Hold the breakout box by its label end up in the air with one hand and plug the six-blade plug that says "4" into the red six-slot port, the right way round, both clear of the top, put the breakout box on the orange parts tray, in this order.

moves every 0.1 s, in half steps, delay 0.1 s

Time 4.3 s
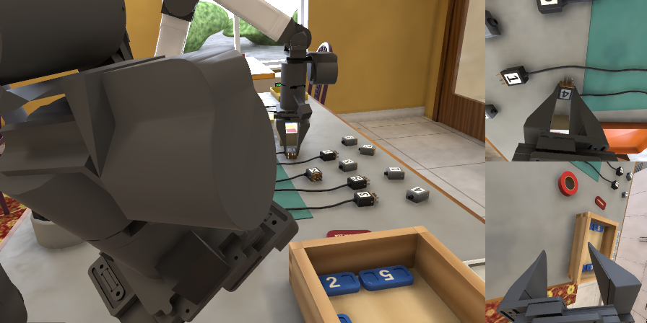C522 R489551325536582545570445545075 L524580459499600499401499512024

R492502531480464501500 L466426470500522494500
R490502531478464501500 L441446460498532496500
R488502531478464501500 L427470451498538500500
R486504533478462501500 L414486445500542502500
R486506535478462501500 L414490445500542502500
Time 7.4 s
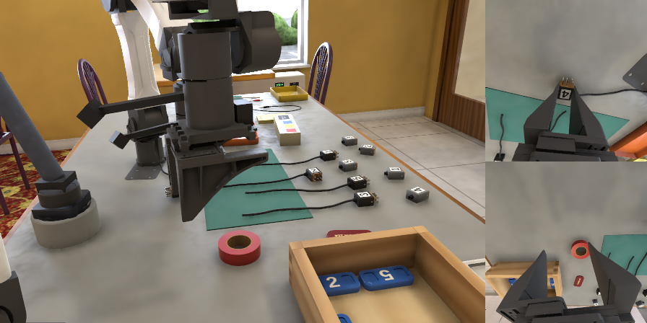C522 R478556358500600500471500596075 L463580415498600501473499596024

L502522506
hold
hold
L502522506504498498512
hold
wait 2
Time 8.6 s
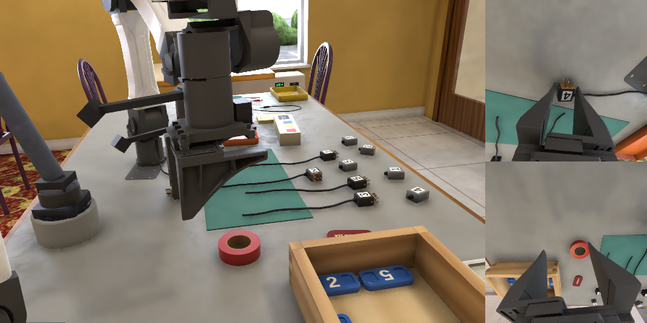C522 R478555360500600500470500595075 L463581416498600501472498596036

R489502549500500498500 L532420530490488499500
R488504557 L539420552490480499539
R486506561 L546422569490474501500
R486508561 L549426575490472501500
R486510559 L551432581488470501500
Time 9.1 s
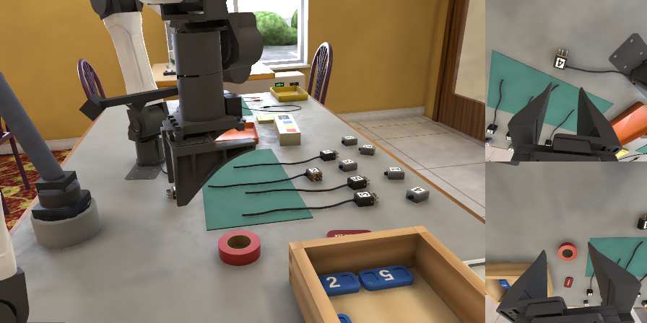C522 R475556370500600500470500595075 L471565425499600496460503592060

R488512559502500498500 L553440585488468501500
R486514561 L558448591488466503500
R486516561 L560456594488466503500
R488518561 L562464596486466505500
R490520561 L564470600486464505500
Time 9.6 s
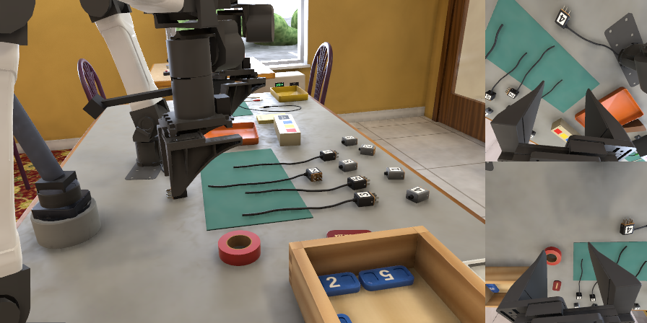C522 R470559383500600501469499595075 L484553446501599488438510578075

R490522561 L565478602486464503500
R488522561 L559488603486464501500
R488522563 L559498603486462501500
R490522563 L558508601486462501500
R490524563 L562516600486462501500
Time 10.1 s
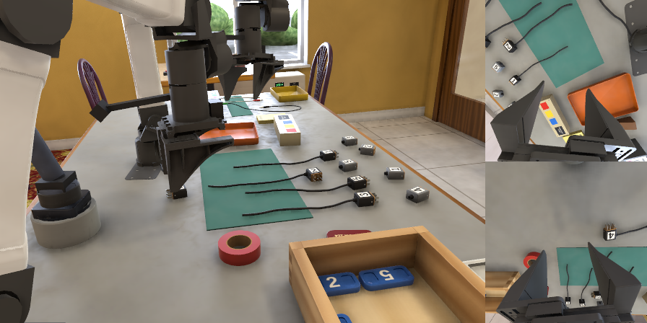C522 R467563395500600501469499595075 L498549470504598479418515556075

R488526561 L565522602488462501500
R488528561500498500500 L569534602488464499500
R488530559 L569544602488464499500
R487530553 L566556598488464499500
R487528543 L562560596488464501500
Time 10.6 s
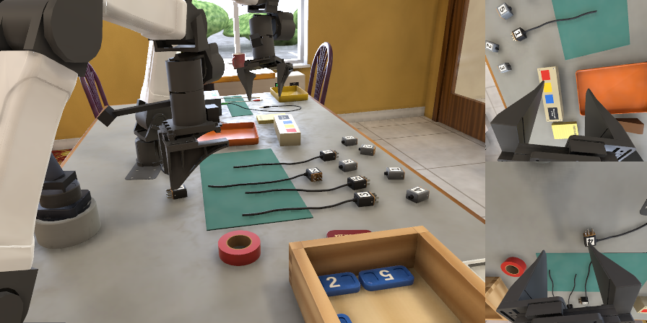C522 R464568408500600501468499595075 L513556493511595472406519528075

R488524533 L554562591490468501500
R488520525498500500500 L545560583490472501500
R491516519 L534548564492478499500
L525536543494484498500
R499508508 L515520523
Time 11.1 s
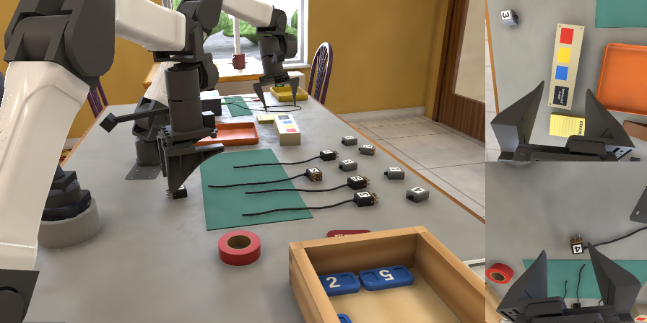C522 R462572414500600501468499595075 L523569512517593469402519505075

hold
hold
hold
R505512516504500500460 L510520495500498502500
R510518525508498499500 L511536489500500504500
R508530526508498501500 L505548490
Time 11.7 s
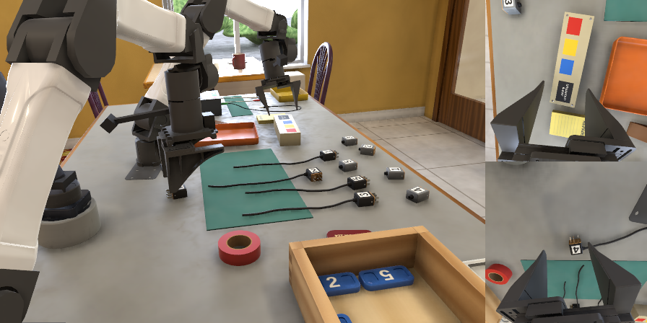C522 R462573415500600502469498595066 L525571514518593469402520502075

R501538518504498504500 L501552490498500504500
R495540510 L498548494
R492538504 L496544500
R496532500 L496536502
R496528500 L498528500
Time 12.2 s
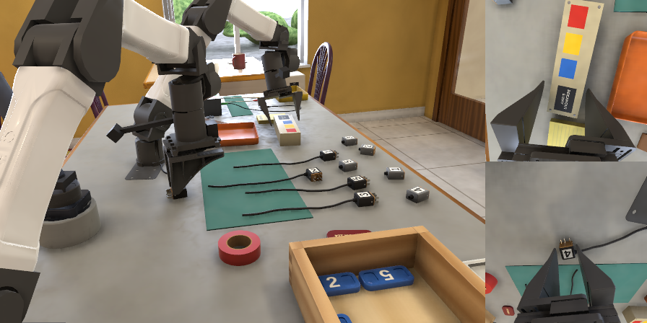C522 R462578419500600506467494594035 L526579513518594469402519502075

hold
L496516500
hold
L496514498500500502500
L496514498
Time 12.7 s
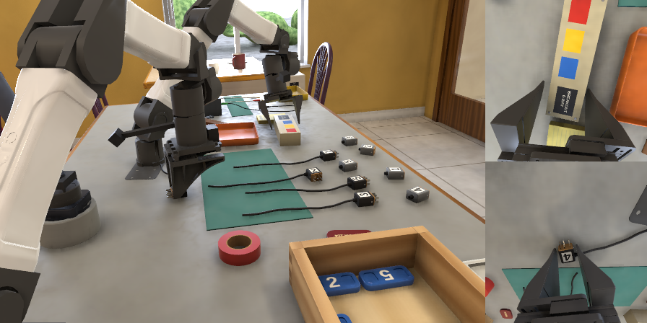C522 R462580420500600506468495594035 L526581514518593469402519502075

hold
R496514496498500502465 L496512498498500502460
L496512498498500502460
L496512498500500502460
R494514496 L498512498500500502460
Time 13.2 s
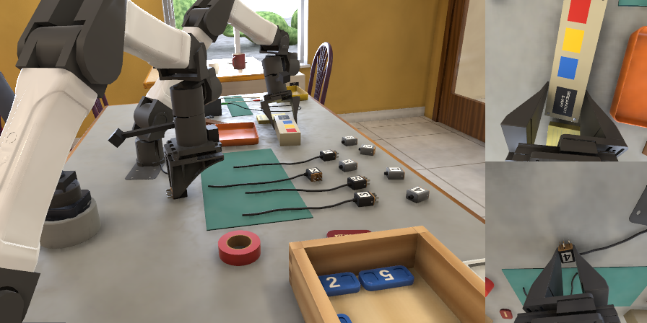C522 R463580420500600506468494594024 L526581513518593469402519502055

R496510498 L498506500500500502490
R500488502500502500500 L502480500500500498490
R504460506502504498500 L508448496500500494490
R510430505506506494500 L507418490501502490490
R512408503507510492500 L505394478503504488490
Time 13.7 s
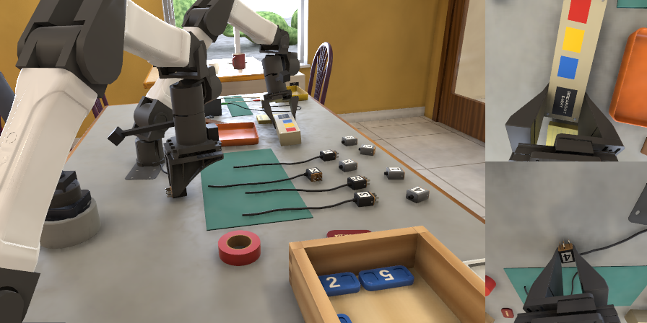C522 R463578419500600505469495595024 L526580513517593468402519502052

R520390499511516487500 L495382454503508486490
R532376496515522483500 L484380431501510484490
R544372493517528479500 L472386414499512482500
R552378491516532475500 L462394400497514482500
R554392491514534475500 L459404394499516482500
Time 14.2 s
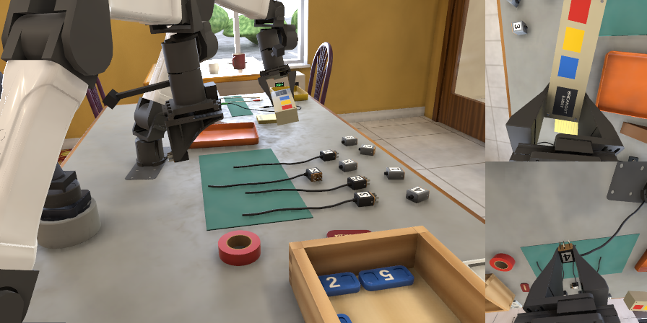C522 R468558419510599510480492598024 L524560504522593472404526508052

R556408490514536475500 L457410390501516482500
R560424494515536477500 L459422386501518480500
R564436498517534477500 L461436384501518478500
R572448503518534475500 L460452382502518476500
R579466507518534475500 L461468384504518474500
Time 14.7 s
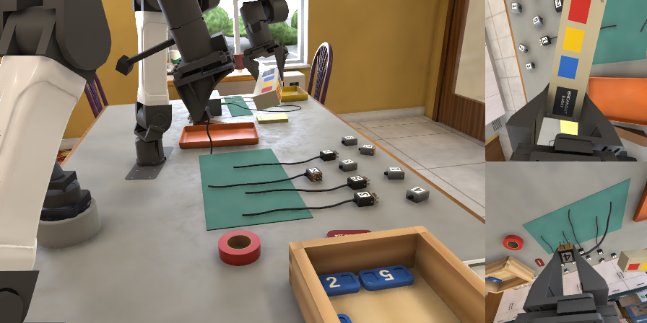C522 R480541418530594514504484599024 L515544482530591473410537523052

R581484509516534475500 L461488386504518474500
R582500505514534475500 L459508388506518476500
R574512501511530479500 L462522400505514480500
R568516500509526481500 L467528416503512482500
R552516503507520486500 L478524439501510486500
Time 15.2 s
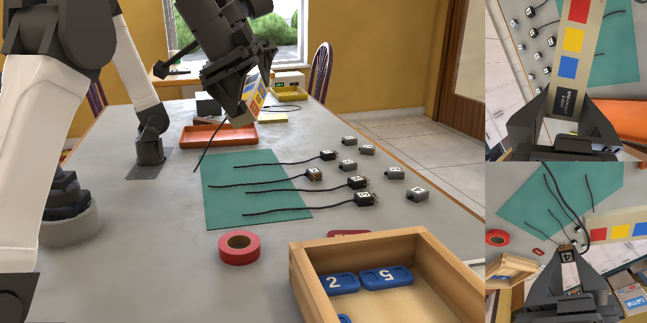C522 R497542420549587512524474594024 L505543458541588475422548539052

R538520502503516490500 L489514459499506488500
R524514500 L498500474
R516510499
L503490490
hold
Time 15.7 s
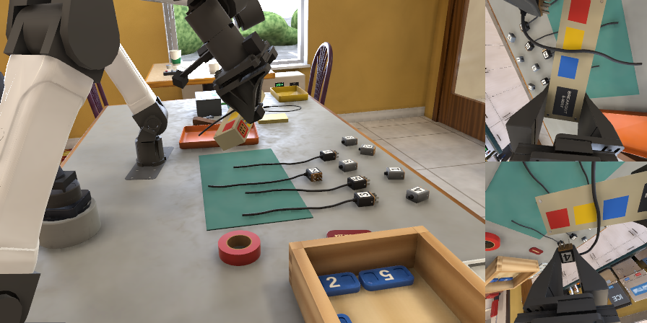C522 R503544421555583510530469590024 L502548450544586475426551543052

L505490492
hold
hold
R506510498502500500500
R502512500504498500500
R498514502506496502500
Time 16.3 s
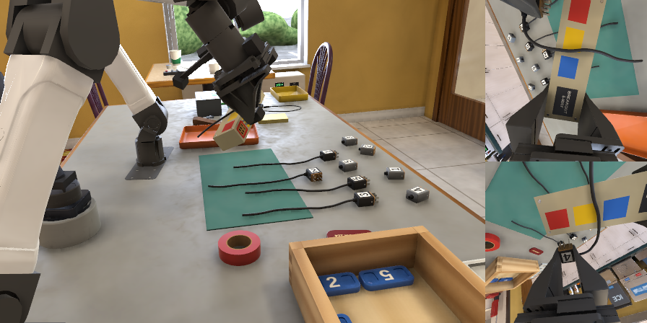C522 R503545421555583510530469590024 L501548450544586475426551544052

R500506504
R502496504510498499500
R502488504
R502486502
hold
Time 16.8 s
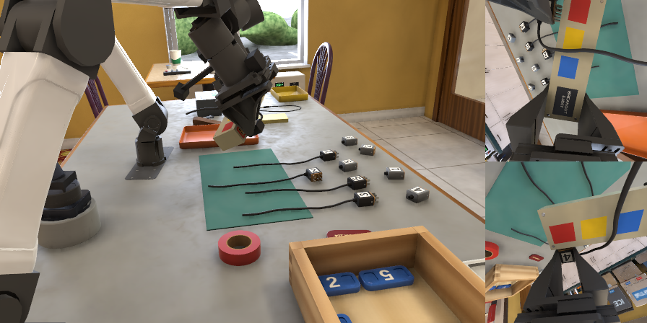C522 R503550422553584513529468590024 L501548450544586475426551544052

hold
hold
hold
hold
hold
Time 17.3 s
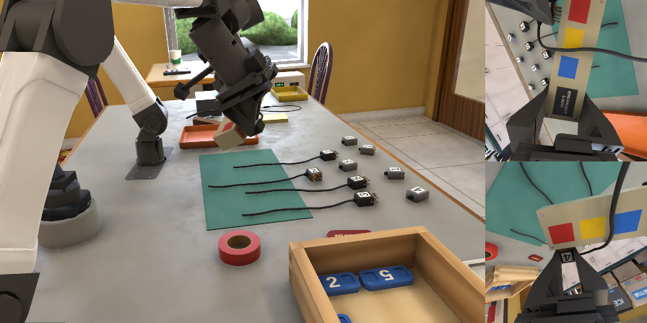C522 R503551422553584513529468590024 L501548450544586475426551544052

hold
R496478504508498497500
R493472510510500497500
R497470508510500499500
R496470506
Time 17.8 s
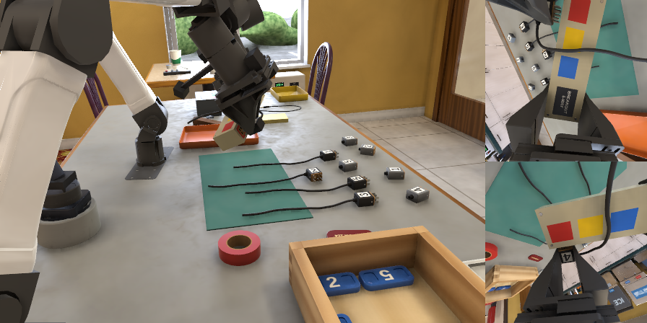C522 R502550423553583514529466590024 L501548450544586475426551544052

R493468508
hold
hold
hold
hold
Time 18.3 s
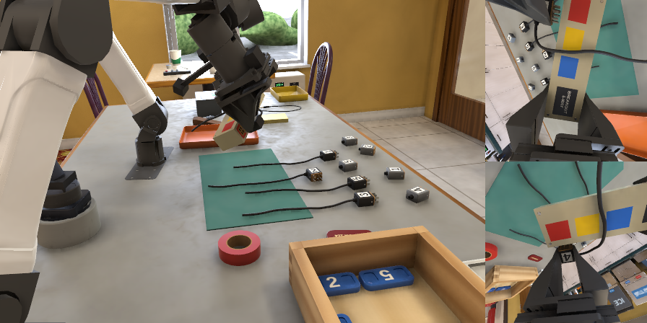C522 R502549423553583515529466589024 L501548450544586475426551544052

hold
hold
hold
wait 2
R494476504506496498500
R492476503504494498500
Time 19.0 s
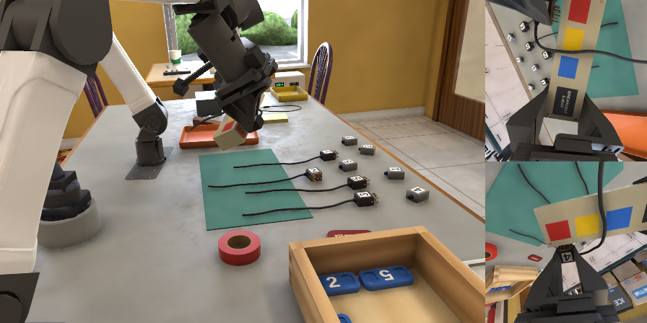C522 R502549423553583515529465589024 L501548450544586475426551544052

hold
R490482503502494500500 L508488494496500492500
R484486507504492502500 L513484491495500490500
R475490510504492506500 L521476487491498487500
R463498512503490510500 L531466484487496481500
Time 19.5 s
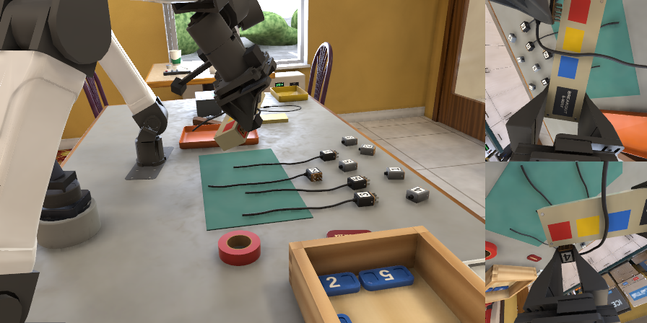C522 R501548423552584517526466590024 L502548450545586475426551544052

R449504517503486516500 L543454481482494475500
R431512520501482520500 L557442478478492469500
R415518525502480526500 L568430474476490463500
R413520526502480526500 L570428473
L569428476476490463500
R415520525
hold
R419520525 L567430478
R435512520503484520500 L557444480480492471500
R455504515503488512500 L543458481485496479500
R471498510503492508500 L531468484487498485500
R482496507500496504500 L519474485489500489500
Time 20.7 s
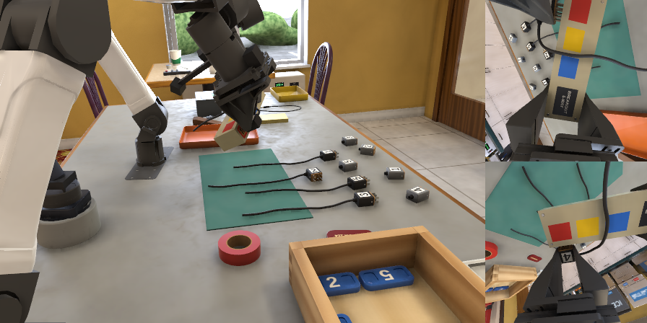C522 R501548423551584517526466590024 L502548450545586475426552543052

R486496505500496502500 L517476483
R486498505 L515474483487500489500
R484500507500492504500 L517472483
R479502509500490506500 L521468483487500487500
R467504514503492510500 L531460482483498483500
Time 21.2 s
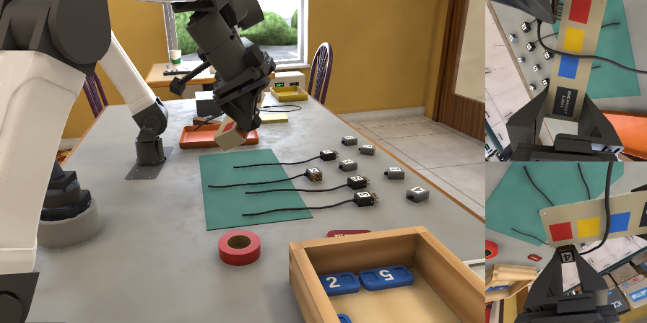C522 R501548423552584516525467591024 L502548449545586475426552543052

R453508519505492516500 L545450481481494477500
R435512524505488522500 L557438478478492469500
R418516529504480526500 L569426478476490463500
R416518529504478526500 L571424477
R416518529 L571424477476490463500
hold
L571424479
R420516529 L569428480
R439510524503484518500 L557440480480492469500
R461502518505488512500 L541456483485496477500
R477496513504492506500 L527466484487498485500
R491492509504494502500 L515474481487502489500
R493494508504496502500 L513474481487502491500
R491496509504496502500 L511474479485502491500
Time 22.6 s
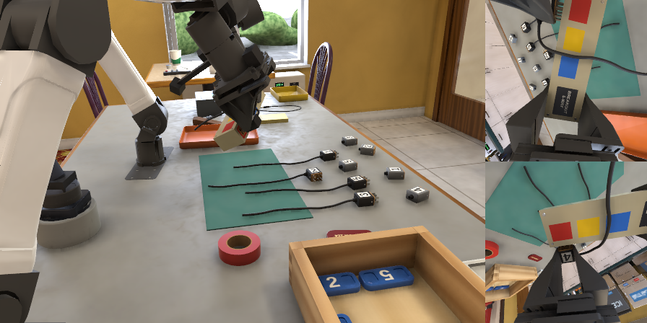C522 R501548423552584516526467591024 L502548449545586475426552544052

R489498509502494502500 L513472479
R483500511502492504500 L517468479485502487500
R471502514505492510500 L529458480483498483500
R455506519507492516500 L543448477481494477500
R435512524505486522500 L559436476478492469500
R420518527504480526500 L571424479476490463500
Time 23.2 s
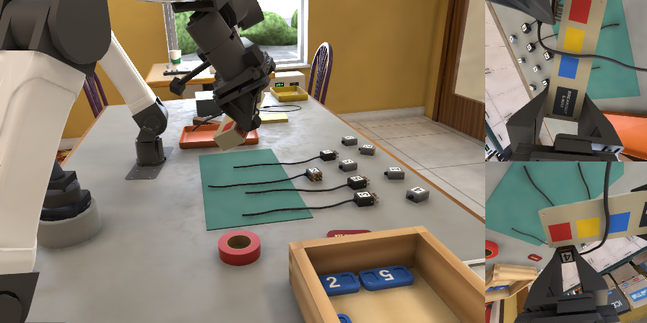C522 R500548423551584516526467591024 L502548449545585474426552543052

R416518527504478526500 L573422479476488463500
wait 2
R437510520503484520500 L559440482482492469500
R459504513505488512500 L543456485487494477500
R474500508503492508500 L531466484489496483500
R488498503500496504500 L519474483489500489500
R492498503500496502500 L515474481487500489500
R492500504500496502500 L515470481487500489500
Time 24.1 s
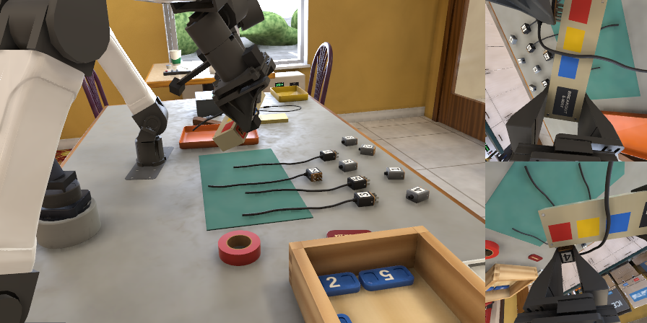C522 R501548422552584516526467591024 L502548449545586474426552544052

R488502505498494504500 L517468481485500489500
R482504507498492506500 L521466481485500487500
R469506514503492510500 L533456480483496481500
R453512521505492516500 L547446483483492477500
R434516526505488522500 L561434482480490469500
R416518531506480526500 L575422483478488463500
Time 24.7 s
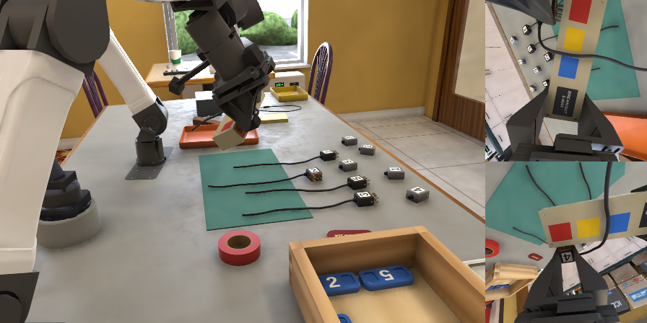C522 R500548422551584516526467591024 L502548449545585473427552543052

R414518534 L577420481
R414520532 L575420481478488463500
hold
R414520532504478526500 L575420481
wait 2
R437512524503484520500 L561436482480492469500
R461508516503488512500 L545450481485494477500
R478504507501492508500 L531460482487498483500
R492502503500496504500 L521468485487498489500
R494504500498498502500 L517468483487500489500
R492508501
R490510503498494504500 L519464483485500487500
R488512503496494506500 L519462481
R484514505498496506500 L521460479483500487500
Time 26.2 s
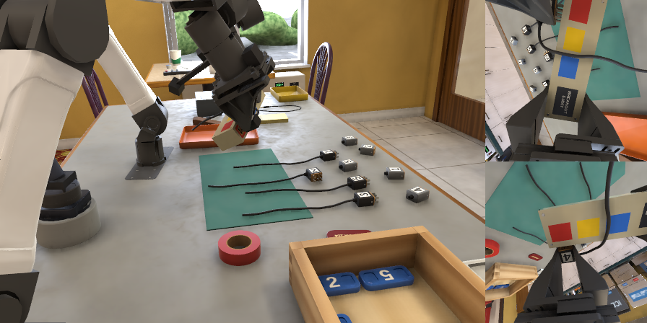C522 R500548422552584515525468591024 L502548448545585473426552543052

R481514509501498508500 L525456480483498485500
R469520514501494512500 L535448478481496479500
R453524519501488518500 L547440479478494473500
R436528526501484522500 L559428478476492467500
R422530531502482526500 L569420478474490464500
R420530531502480526500 L571418477474490462500
hold
L571418477
hold
R426530529502482526500 L569420478476492463500
R445524523501486518500 L551434477478494471500
R467518516499492512500 L535450478483498479500
R483514509498496506500 L521460479485500485500
R496512504496498502500 L513468481485502489500
R498514502496500502500 L511468479485502491500
R496514504 L509468479
R494512502496496502500 L511466479485502489500
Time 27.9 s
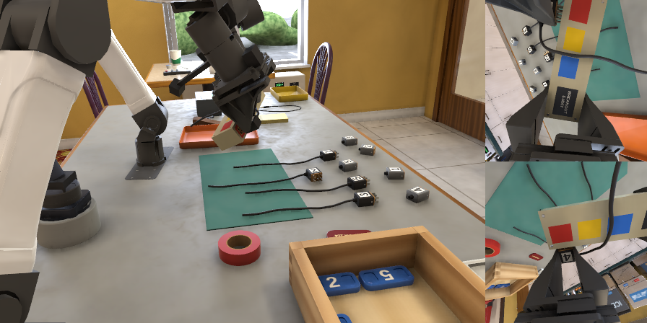C522 R501549422552584514526469591024 L502548448544585473426552543052

R492516503 L513464477483504489500
R490516505496498504500 L515462477483502489500
R486518505499500508500 L518458475481502487500
R469522512501494512500 L531448476479498481500
R451528519501488516500 L545436475476496473500
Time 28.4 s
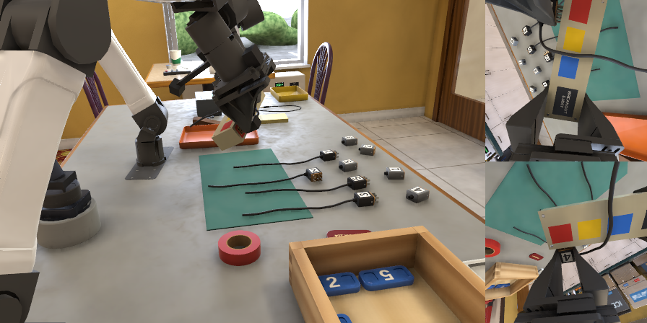C522 R500549422551585514526468591024 L502548448545585473426552543052

R433530524501484522500 L557428476476494467500
R420532529502480526500 L565422476474492466500
R418532529 L565420476474492464500
R418530529502480526500
hold
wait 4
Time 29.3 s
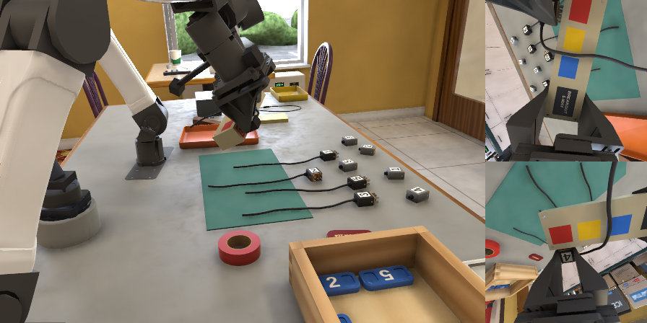C522 R500549423551585516526468591024 L502547449545585473426553542052

R445522522499482520500 L547438481480496473500
R469514514499484512500 L531454486485498481500
R492502506496486506500 L511472491489500491500
R514494501496490500500 L498488494496504496500
R516492499 L496490494496504496500
R510490501
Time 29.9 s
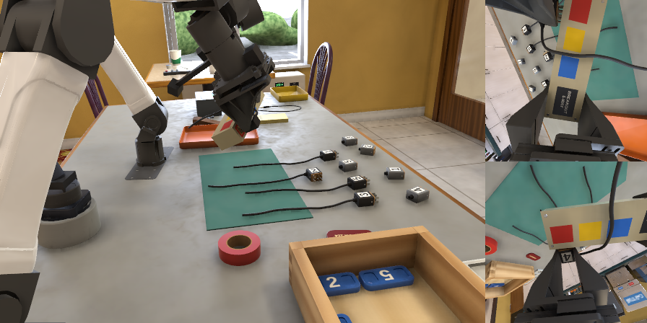C522 R501549422551585515521471593024 L501548449544586473426552543052

L497490492
hold
R508494501502498500500 L499490492
R500500502496490504500 L507482492494502494500
R490504503493482508500 L515472489491500489500
R480502505499486508500 L519460491491500481500
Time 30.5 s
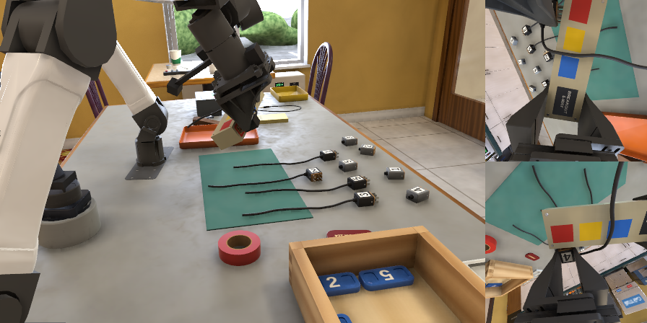C522 R501548422549586516519472594024 L501548449544585473426552543052

R473500510506494506500 L522450495494498474500
R471502514514500499500 L520440499498500468500
R463502520518504493500 L518434501504502464500
R459502525521506487500 L512426501507504459500
R458502531525506482500 L506418504509504455500
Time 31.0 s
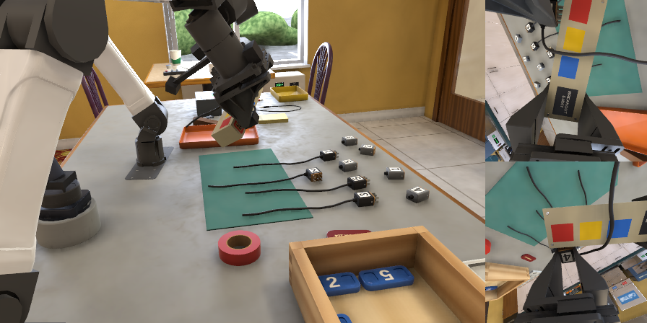C522 R499547424552582522517465592024 L501544451551583477430555546052

R456502533529506480500 L502416506511504453500
R458502535529504480500 L500416500509506451500
R458504535527504482500 L496420498509506453500
R458506533527502482500 L494424496507506453500
R460508531523500485500 L494432492505508458500
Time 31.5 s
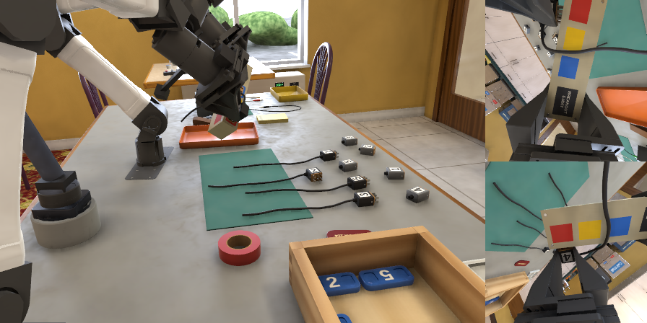C522 R495544431570564532515442580024 L497536456567573490445559559052

R462510526517496489500 L495440486502508462500
R467512524512494493500 L501446484498508466500
R471512520510494495500 L507452482494508470500
L513454479
hold
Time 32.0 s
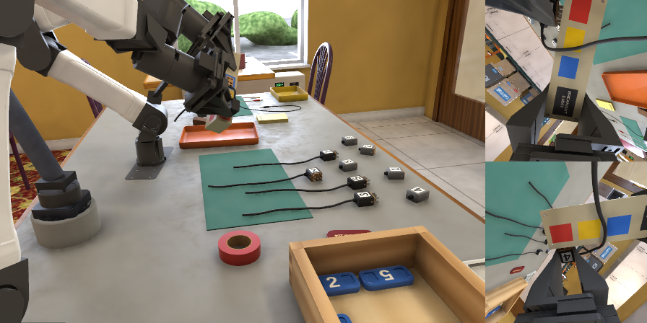C522 R492543435579549538510430571024 L492531459577563498454558568052

hold
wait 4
R481514511502496502500 L518454475
R479518513502500502500 L522450475487508479500
R477520513504504502500 L522446471484508475500
R473524514504504502500 L524440470484508473500
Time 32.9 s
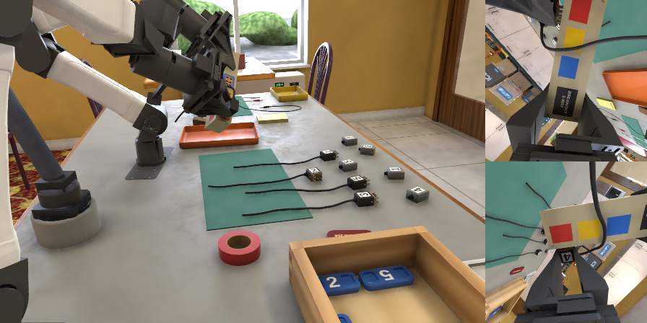C522 R492543435580547537510429569024 L492531459577563498455558568052

R469530518 L528438468482508473500
R465534520501494508500 L528434466480508471500
R465536522 L528434468480508471500
hold
R465536522
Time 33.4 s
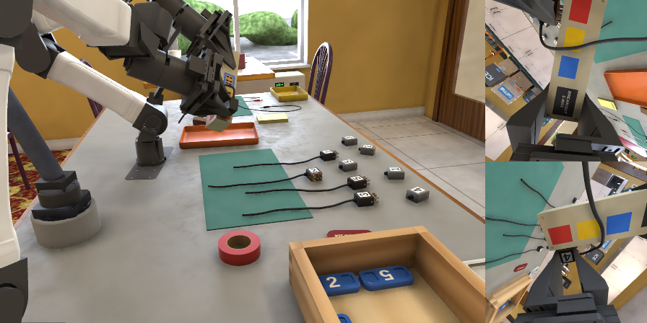C522 R491542435584544533513426566024 L492531459578562497456558568052

hold
R461540524497486510500 L530430468480508469500
R442564528491480515500 L542402463473508458500
R418590533485474521500 L555372458466510444500
R394608541484466527500 L561344444460514434500
R371622548482458535500 L562320428453522427500
R349630560485450541500 L559302412443528423500
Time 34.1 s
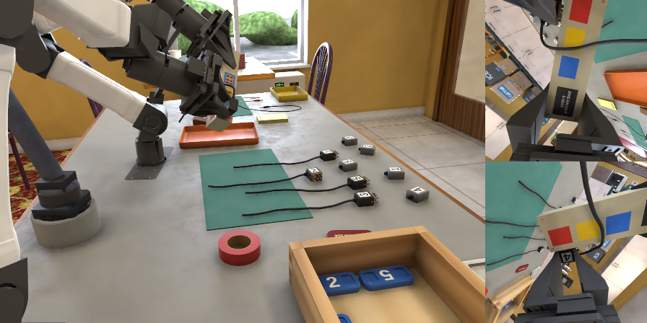C522 R490543435584544533514425565024 L493530459579561497456560567052

R328638569485442545500 L552282397435536418500
R304648575483434551500 L547256383426542410500
R284658576482426557500 L544234371422546405500
R282660574480424557500 L542230369420548403500
R286658574479426555500 L542234369
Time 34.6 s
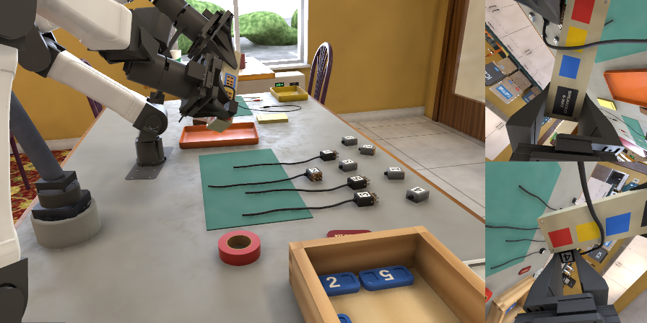C522 R489544437583544534515423562024 L494529458579561496457560567052

R302648569481430551500 L542250377426544408500
R320638566481436549500 L545268385430540414500
R336632563483440545500 L547284395435534418500
R349626558481444541500 L548298403441530422500
R349632552476444540500 L550302407443530421500
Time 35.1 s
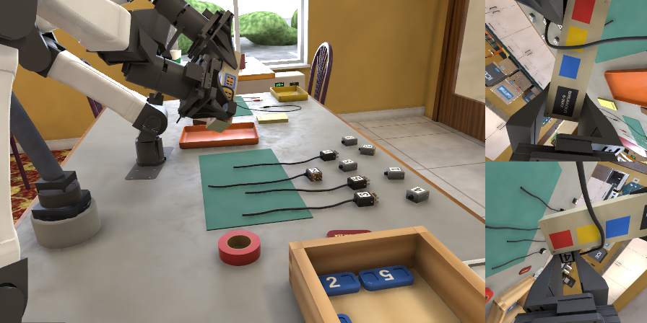C522 R489544437584544533515424563024 L493530458579561497457560568052

R349636548472444540500 L552304409445530423500
R355620559487448543500 L552298407437530424500
R362602569499452544500 L552292403429526422500
R360608565495450544500 L552294405431526422500
R353620559487446545500 L552294405437528422500
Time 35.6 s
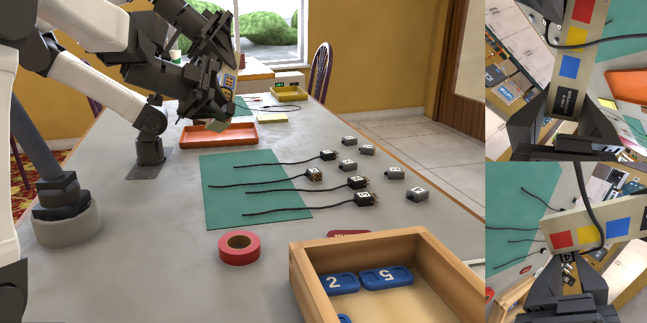C522 R489544437584543532516423562024 L493530458579561497457559568052

R340628564485440549500 L550282397433534418500
R324636569485434553500 L547264387426538412500
R310646572486430557500 L544246379422542409500
R296654575484426561500 L542232373418546405500
R294656575482424561500 L540230371418546403500
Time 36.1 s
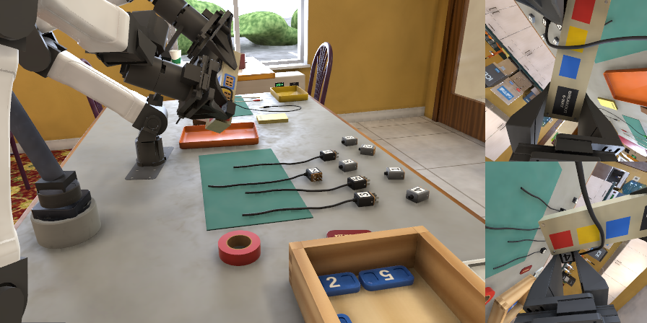C522 R488545437584543533515423562024 L493530458579561496457560568052

R298654573484426561500 L540234373420546405500
R318642570483432555500 L541254383424540411500
R338630564485440549500 L544278397433534416500
R359624555483446543500 L548296411441528422500
R379618544480454537500 L553314426449522427500
R400604534482462531500 L554334438458516433500
R421588525484468525500 L551358449464512442500
R441568522487476519500 L545376457469510448500
R447560521489480517500 L545380457471510450500
R447560523 L545380455
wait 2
R416582533483466523500 L548358443462514442500
R387602543478454531500 L552336431452520435500
R363616553478444537500 L549312415443526427500
R340628562481438545500 L544290397433534422500
R314640570481430553500 L541266383426542414500
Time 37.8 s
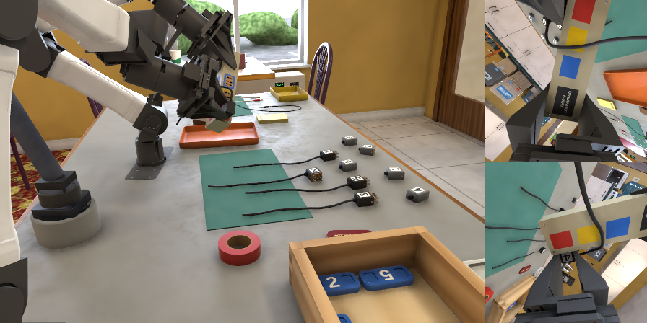C522 R489544437584543532515424563024 L493530459579562497456560567052

R290652575482424559500 L538246371420548409500
R288654576480422561500 L536242367420548407500
R292652573480424559500 L536246371420548409500
R314644568481430553500 L541266381426542414500
R337634560481438547500 L545288395435536420500
R361624551481446541500 L548308409443530425500
R380614540480454535500 L551326423454524431500
R396606533478458531500 L554340436460518434500
